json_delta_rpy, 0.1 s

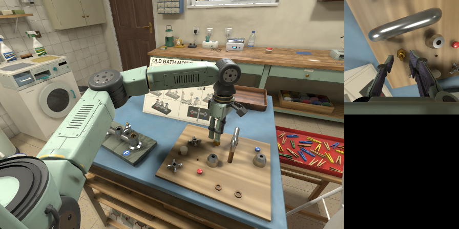R 747 -205 77, 0 0 -100, -95 32 0, 40. Base. Camera 216 -256 508, 76 35 -56, 40 -92 -4

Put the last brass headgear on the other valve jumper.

{"arm": {"position": {"x": 0.0, "y": 0.0, "z": -8.1}}}
